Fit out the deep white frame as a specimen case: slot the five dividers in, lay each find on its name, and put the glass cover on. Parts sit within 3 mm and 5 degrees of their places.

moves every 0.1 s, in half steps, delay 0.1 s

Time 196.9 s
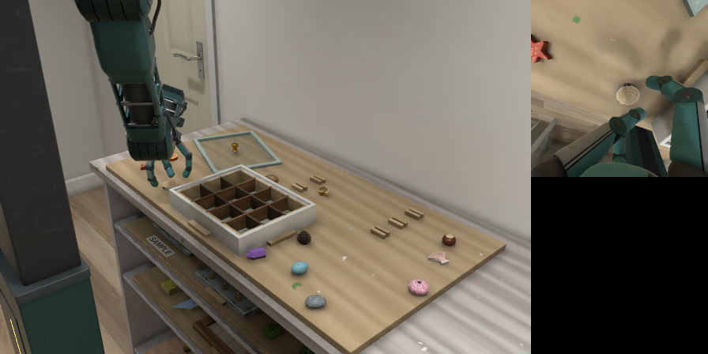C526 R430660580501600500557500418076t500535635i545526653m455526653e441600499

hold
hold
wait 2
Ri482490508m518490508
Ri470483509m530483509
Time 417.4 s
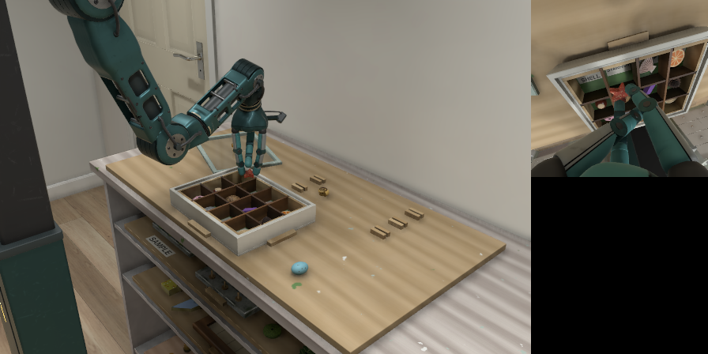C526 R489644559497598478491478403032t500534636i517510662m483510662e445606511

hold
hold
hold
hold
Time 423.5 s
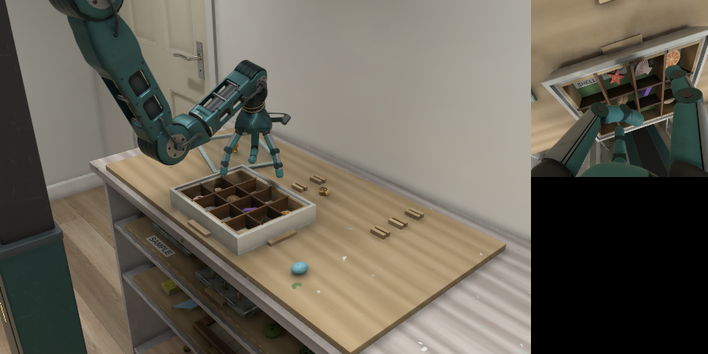C526 R491645559497597478488478403107t500527621i570540655m432539655e445606511

Rt500500497i495497501m505497500
Rt500500497i494497501m505497500
Rt500500497i495497500m505497500
Rt500500496i495497500m505497500
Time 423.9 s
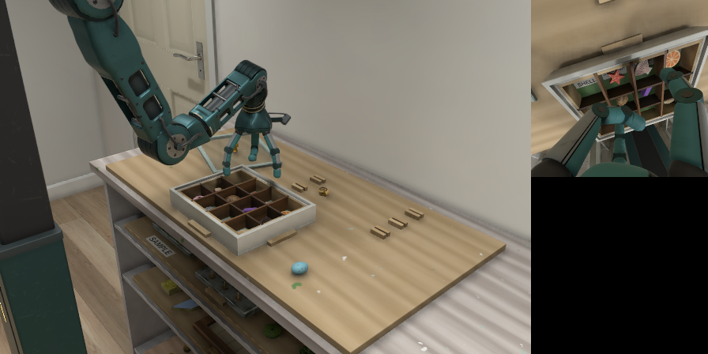C526 R491645559497597478488478403097t500528615i563537656m440535656e445606511

Rt500500496i495497500m505497499
Rt500500496i495497499m505497499
Rt500500495i495497499m505497499
R501500497500502500500t500500495i495497499m505497499
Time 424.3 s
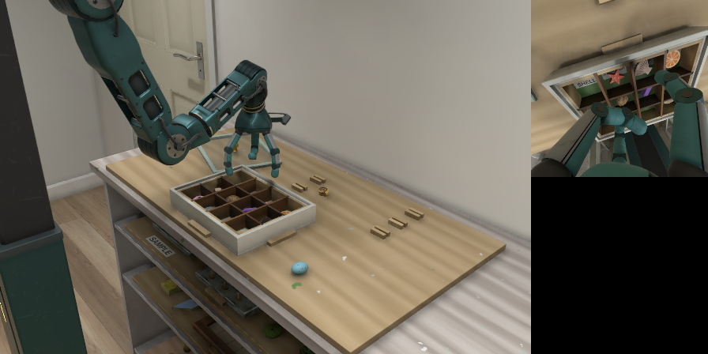C526 R491645559497597478488478403088t500528610i557533656m446531655e445606511

R508500483500508500500t500500496i495497499m505497499
R513498462502514499500i494497499m505497498
R522498437502522499500t500501499i495497499m504497499
R528500416502530499500t500501500i495497498
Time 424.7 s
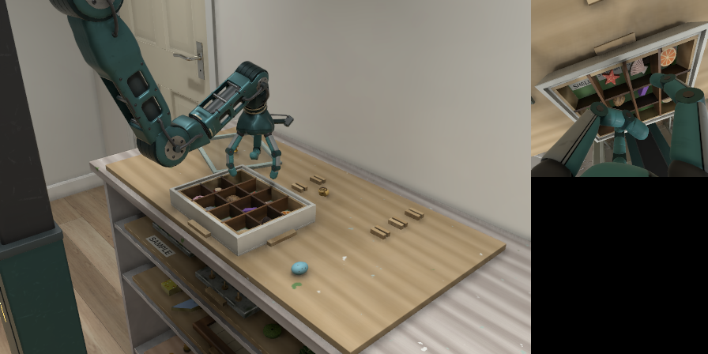C526 R492645555497598479482478404078t500529605i550529654m452528653e444607509

R530498409502536499500t500501501
R531498407502536499500t500500502
R532498408502536499500
R532498411501536497500
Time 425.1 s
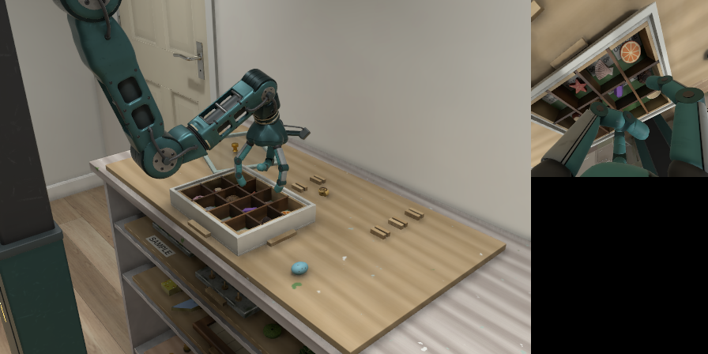C526 R498644535492598482459480411073t500530606i545526652m455526653e442609500

R530500409501534497500
R532500408501534497500
R532498408501536497500
R531498407502536499500
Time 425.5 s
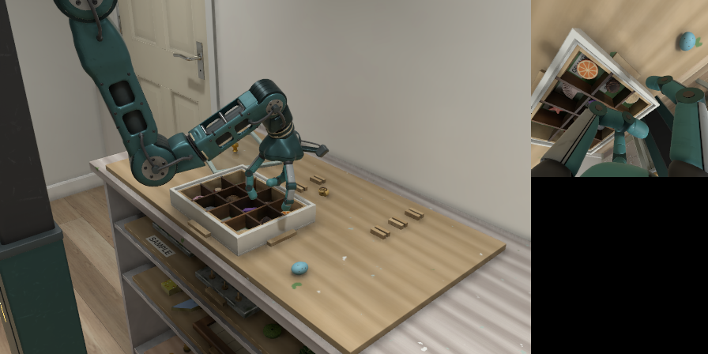C526 R505644515489598486436483425073t500529607i545526652m455526653e441610494

R532498408502534499500
R533498410501534497500
R530498409501534497500
R529504410499534498500
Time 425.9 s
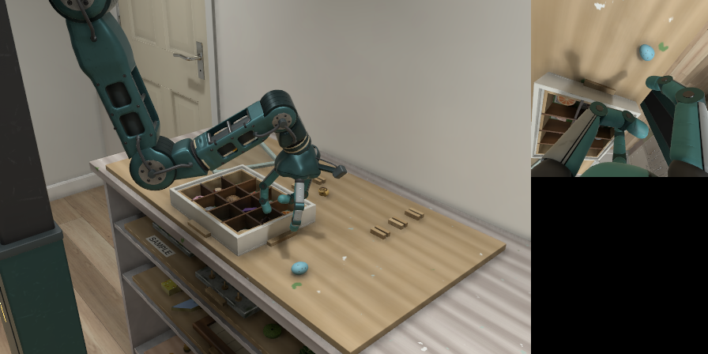C526 R512644495487599492418485445073t500529607i545526652m455526653e444609489

R526522427499528498500
R519540449501520497500
R508540473499510498500
R502530492
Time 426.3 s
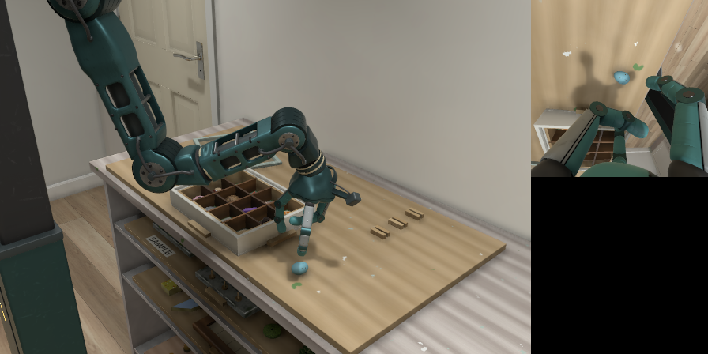C526 R518648479487599496408486463073t500529607i545526652m455526653e447608485

R500516500500500500500
hold
hold
hold
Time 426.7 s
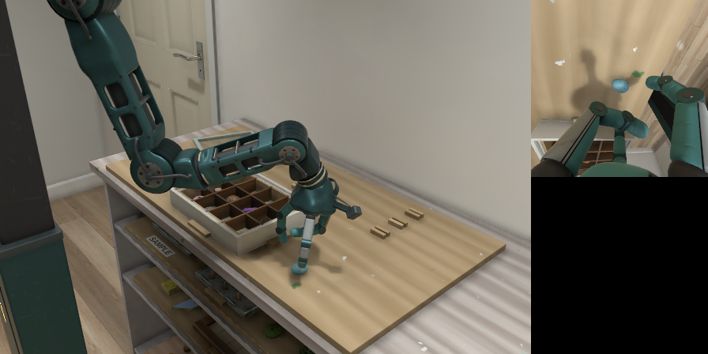C526 R518653478486599496407486465073t500529607i545526652m455526653e446608485

hold
R501512502
R502524503499500498500t500500499
R502532503
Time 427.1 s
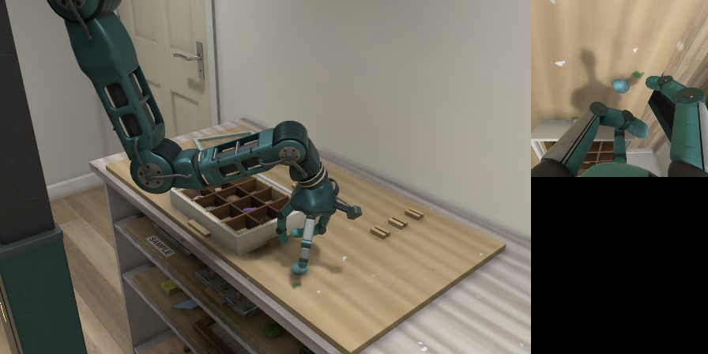C526 R518653478487599496408486465073t500529607i545526652m455526653e446608485

R501534502
R500528500
R500518500t500500501
R500510500
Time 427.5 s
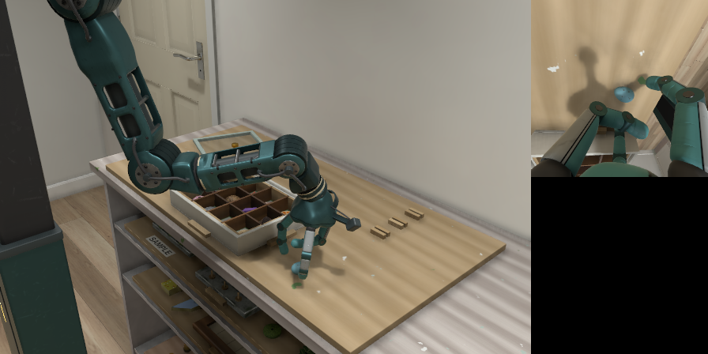C526 R518660478487599495407486465073t500529606i545526652m455526653e445609485

hold
Rt500500499
hold
hold
